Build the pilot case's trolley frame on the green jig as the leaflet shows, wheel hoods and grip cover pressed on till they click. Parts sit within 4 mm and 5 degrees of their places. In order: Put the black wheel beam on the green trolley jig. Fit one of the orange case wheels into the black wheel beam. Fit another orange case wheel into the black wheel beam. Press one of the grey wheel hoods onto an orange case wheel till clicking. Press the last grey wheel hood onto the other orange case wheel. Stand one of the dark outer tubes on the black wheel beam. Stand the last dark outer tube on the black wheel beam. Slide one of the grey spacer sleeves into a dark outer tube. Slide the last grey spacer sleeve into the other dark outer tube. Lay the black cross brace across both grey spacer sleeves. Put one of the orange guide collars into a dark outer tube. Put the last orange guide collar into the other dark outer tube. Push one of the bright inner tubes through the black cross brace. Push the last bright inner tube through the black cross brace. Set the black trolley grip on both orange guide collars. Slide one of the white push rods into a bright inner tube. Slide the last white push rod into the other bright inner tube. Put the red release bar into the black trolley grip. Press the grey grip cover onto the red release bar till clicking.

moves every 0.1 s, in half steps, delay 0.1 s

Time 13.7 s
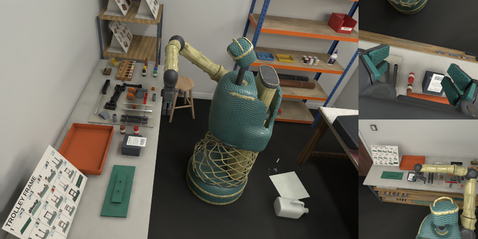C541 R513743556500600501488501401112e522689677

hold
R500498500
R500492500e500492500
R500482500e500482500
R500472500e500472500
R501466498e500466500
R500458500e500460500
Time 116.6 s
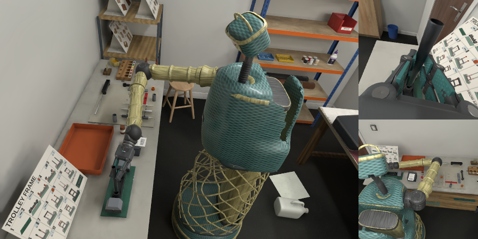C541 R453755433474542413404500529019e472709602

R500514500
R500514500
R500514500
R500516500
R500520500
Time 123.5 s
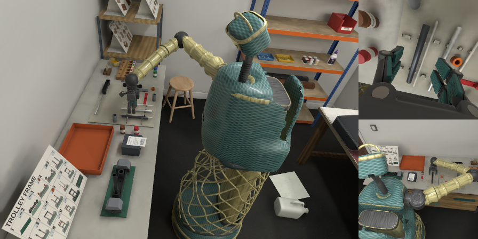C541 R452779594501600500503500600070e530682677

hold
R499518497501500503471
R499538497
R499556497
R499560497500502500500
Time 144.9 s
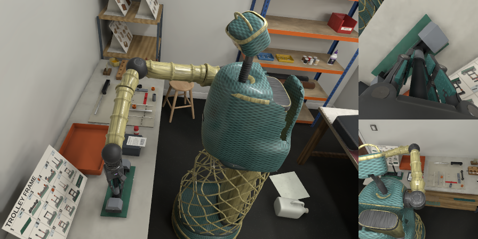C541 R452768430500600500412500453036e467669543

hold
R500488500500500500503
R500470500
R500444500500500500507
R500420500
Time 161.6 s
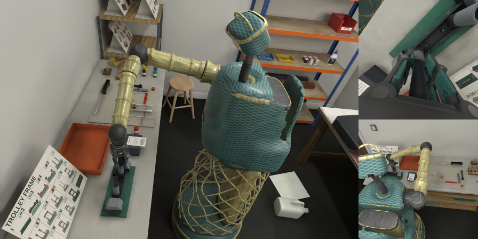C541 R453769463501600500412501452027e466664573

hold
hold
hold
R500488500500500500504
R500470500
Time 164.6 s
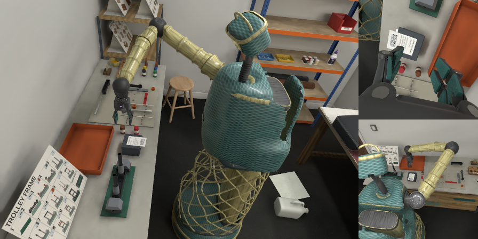C541 R449743527501600500400501508069e492646633

R494518606503528499500
R495518604501528498500
R492518604500528500500
R492516604502528501500
R494516606503526499500
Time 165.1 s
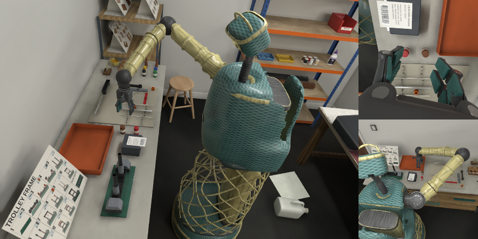C541 R447747553501600499405501531069e504649650

R495518604503526499500
R492518604502528501500e559526559
R494518606500528500500e558528554
R494516606501528498500e557522548
R492516604503528499500e556524546
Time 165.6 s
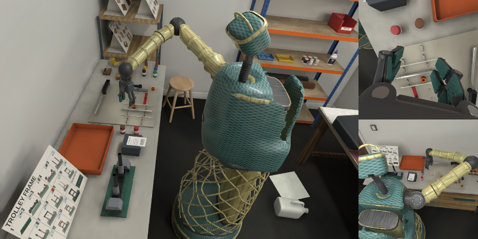C541 R445753585501600500418501557069e523656669

R492516604502528501500
R494518606502526501500
R494516606502526501500
R493516603502528501500
R492516604501528498500
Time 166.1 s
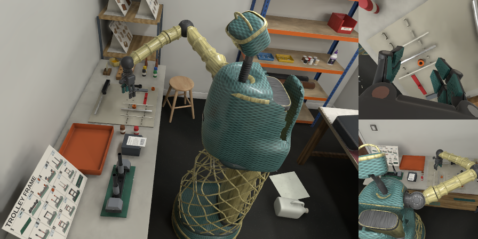C541 R443757615500600500435501576069e538662679

R492518604501528498500
R492518604502528501500
R494518606502526501500
R494516606503526499500
R492514604503528499500e529520514
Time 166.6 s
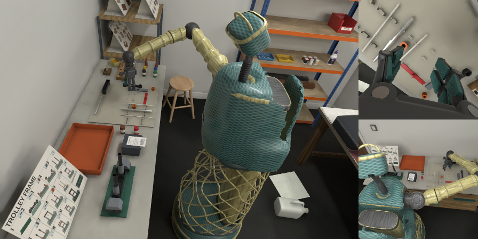C541 R441762644501600500457501590069e548668684

R493516603502528501500e527520513
R495518604502528501500e518518509
R492516604502528501500e515514507
R492518604503526499500
R493522603503526499500
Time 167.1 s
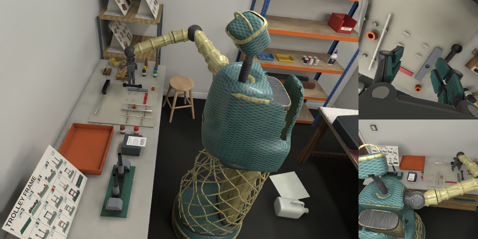C541 R439767673501600499482501598069e553672687

R493526600502526501500
R494530594502524501500
R496536581502522501500
R497534553502514501500
R499530523502506501500
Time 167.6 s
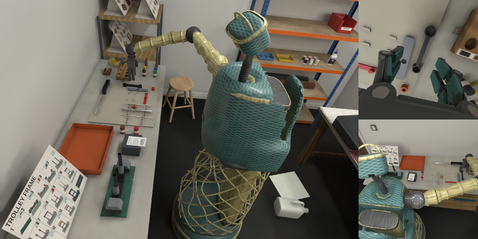C541 R438776696501600499502501600069e550675686

R498514503
hold
hold
R501496491503500499500
R501496491
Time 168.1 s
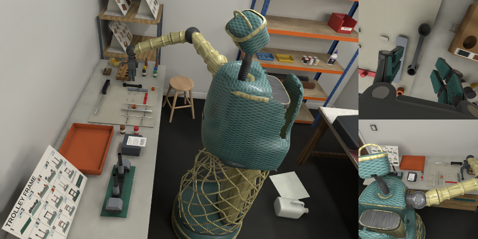C541 R438778698501600500503500600069e550675686

hold
hold
hold
R502498494
R501498491
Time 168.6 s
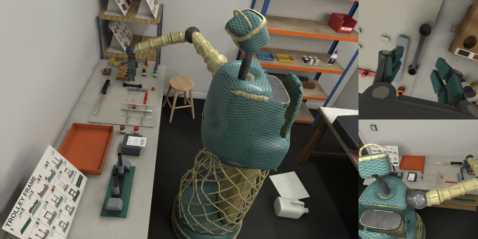C541 R437778697501600500503500600069e550675686

hold
hold
hold
R502520501499500502460
R502542501499502502460
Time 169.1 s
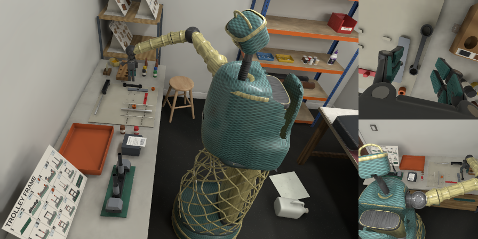C541 R437779696500600500503500600063e549675686

R503562502500502500465
R502570501500500500500
R502562504
R502544501
R502526501
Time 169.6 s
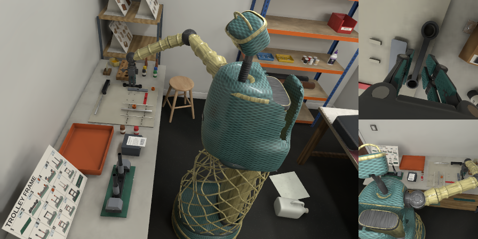C541 R437794696501600500504500600028e544680684

R502514501
R501506498
hold
R501498498
R501496498500500500472
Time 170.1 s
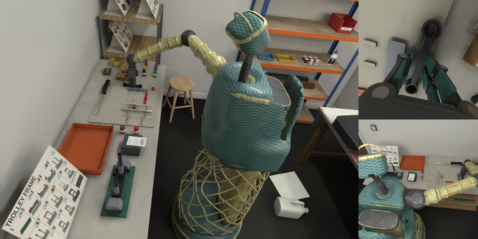C541 R438796696500600500504500600028e543681684

hold
hold
hold
hold
hold
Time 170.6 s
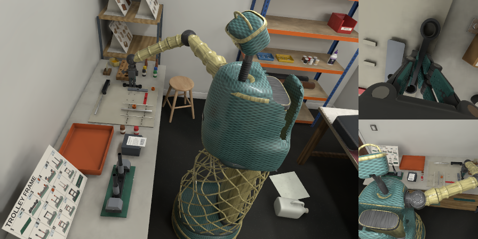C541 R438796696500600500504500600011e543680684

hold
hold
hold
R501498498
hold
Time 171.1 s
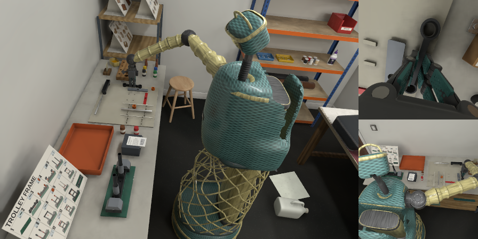C541 R438796696500600500503500600011e544680684

hold
R499498497
R499494497
R501478498
R502456497
R502430489500498500500
R502414478500496500500
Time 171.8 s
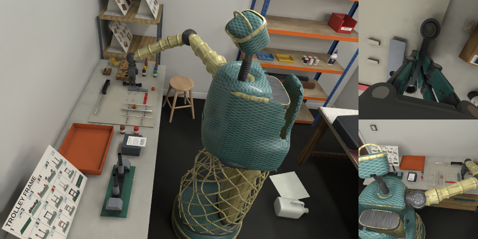C541 R438789696500600500503500600011e547677685

R504412457500494500500
R504418434498490499500e528488508
R506432413499484497500
R506448402499482497500
R504458393500482500500
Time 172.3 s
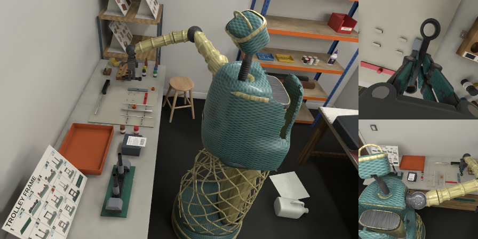C541 R439768681500600500494500600011e554672687

R506466390500480500500
R508472388498480499500
R506480390498480499500
R505482392498480499500
R507484393498480499500
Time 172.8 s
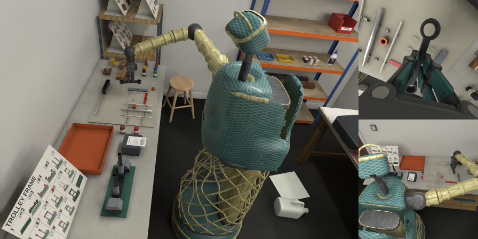C541 R440760651500600501476499597011e551667685

R507484397498482499500e474488488
R507484400498482499500e466492486
R507484397498480499500e466482483
R507482393497480501500e459480478
R506478387498480499500
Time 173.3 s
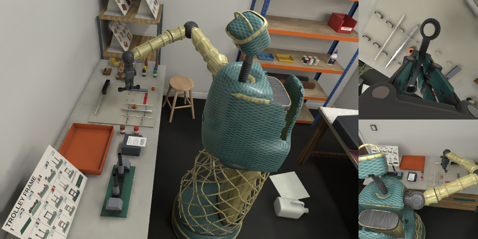C541 R442756623500600500459500591011e541663681

R508478388500480500500
R508480391500480500500
R507480393498480499500
R506480394498482499500
R506480394499482502500
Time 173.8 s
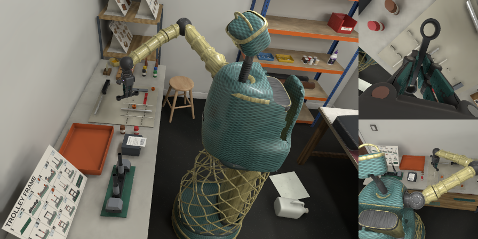C541 R444751594500600500442500582011e526655671

R505480392499480502500e445480455
R507480393498480499500e445482453
R507480393498480499500e442480446
R506480394500482500500
R507482393500482500500
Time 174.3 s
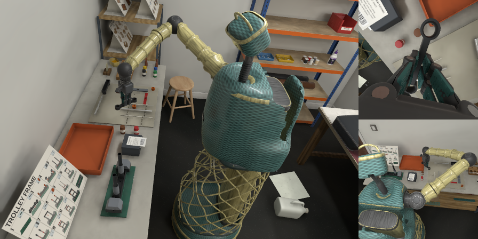C541 R446746565500600500429500570011e510649656

R507480393498480499500
R507480393497480501500
R506480394499482502500
R507480393500480500500e448488426
R505482392500480500500
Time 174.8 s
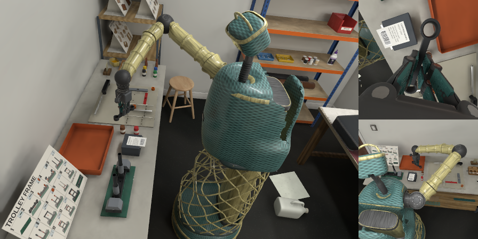C541 R447741539500600500418500558011e498643641

R507482393498482499500
R507480393497482501500
R506482394499480502500
R506482394500480500500
R506480394500480500500
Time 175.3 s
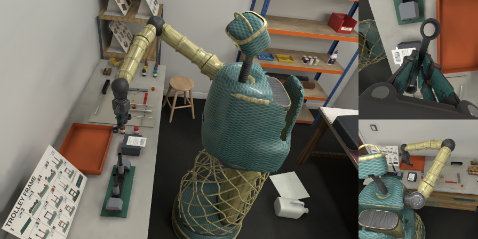C541 R449736506500600501408500540011e483639613

R507480393499480502500
R507482393497482501500e470502414
R507482393497482501500e472506413
R506484394500480500500e476506408
R506488394500480500500
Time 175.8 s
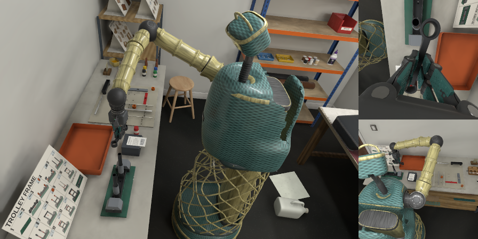C541 R451731477500600500403500523011e475639588

R507494393499482502500
R506504394499482502500
R506522406499482502500
R504538424499486502500
R502542456497492501500
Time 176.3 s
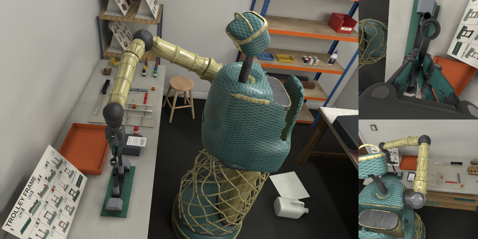C541 R453733450500600501400500505011e471644563

R503536485
R500520500
R501506503
hold
R500500500
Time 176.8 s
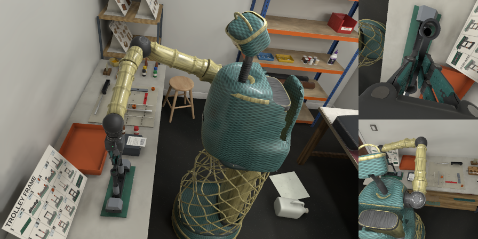C541 R453739446500600500400500503011e470647561

hold
hold
R501500503
R500502504
hold
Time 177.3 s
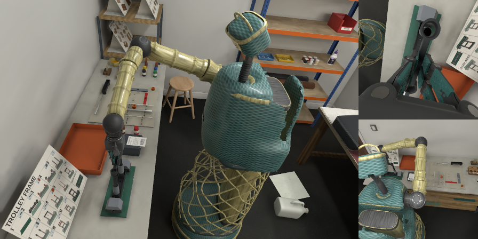C541 R453739446500600500400500503011e470647562

hold
hold
R499506502502498501500
R498512503503498502500
R499514502
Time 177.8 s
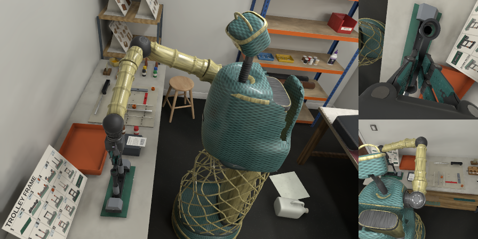C541 R453741447499600501400499502011e470648561

R502512501
R502512501
R500514500
R501518498
R501522498
